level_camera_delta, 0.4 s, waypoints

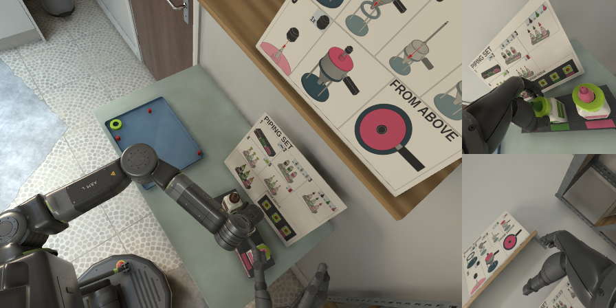R 170 514 43, 21 -11 97, 94 -26 -23, 96, tips 15 -12 123, 21 106 124, 4 106 125, -13 107 122, -28 104 102. L 178 919 195, -1 100 0, -71 0 -70, 40, tips 16 -17 124, 24 -71 125, 6 -72 125, -9 -40 59, -21 -39 54. Base. Camera 1067, 11 89 44, 99 -13 0

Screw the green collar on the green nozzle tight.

R500500500500500500500 L498500499499597500485t501477495i499510498m500512497r500499498l500499499 B500500500
